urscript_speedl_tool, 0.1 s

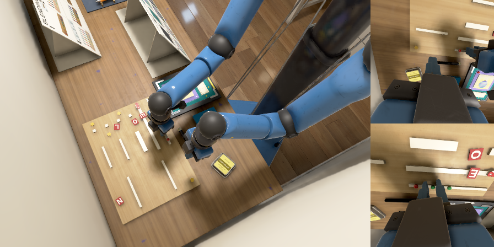R -30 991 387, 0 100 0, -67 0 74, 21. L 74 888 259, -19 98 -8, -42 0 91, 0. Base. Camera 1022, 6 92 39, 100 -6 0

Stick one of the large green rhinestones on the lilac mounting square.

speedl(in_tool([-0.005, -0.003, 0.015, 0.00, 0.00, 0.00]), a=5) # right
rq_move(197) # right
speedl(in_tool([0.000, 0.000, 0.000, 0.00, 0.00, 0.00]), a=5) # left
rq_move(254) # left
set_base([0.000, 0.000, 0.00])
